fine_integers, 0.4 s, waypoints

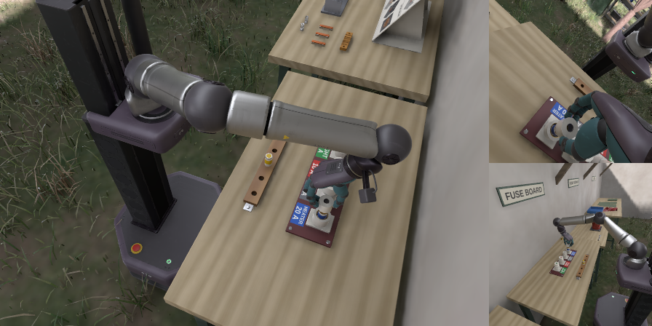R 600 -119 105, 16 1 -99, -98 -8 -16, 30, tips 15 25 124, 24 70 125, 6 70 125, -10 42 56, -22 42 51. Base. Camera 583 -614 848, -22 57 -79, 93 37 0
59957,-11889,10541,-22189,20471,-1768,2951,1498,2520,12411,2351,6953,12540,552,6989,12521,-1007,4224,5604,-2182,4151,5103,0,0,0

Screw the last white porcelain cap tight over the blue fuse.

60033,-11786,9829,-22110,20549,-1667,1531,1626,3942,12008,2262,6238,12356,636,6254,12284,-1054,4177,5651,-2100,4022,5235,-2,-10,-7
